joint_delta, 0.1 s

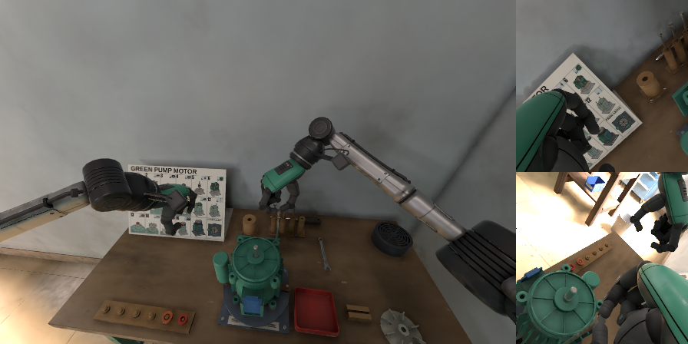R joints 66 21 -55 80 98 -94 -54, 439 -1 334, -12 -2 -99, -35 94 3, 1, tips 18 34 107, 19 55 108, 7 45 65, -10 42 58, -21 41 52. L joints 24 75 -25 137 53 -71 46, 401 231 318, 1 -1 -100, -99 15 -1, 21, tips 17 -22 106, 17 -72 107, 7 -43 74, -10 -40 66, -21 -39 60. Torso joints 374. Base. Camera 98 10 691, 82 9 -57, 11 -99 0

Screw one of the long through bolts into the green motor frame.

R486501495497491510488499t501504498i501494497m500500499r500500500l500500500 L500499500500500500500501i500500500m500499499r500500499l501500499 B500500500
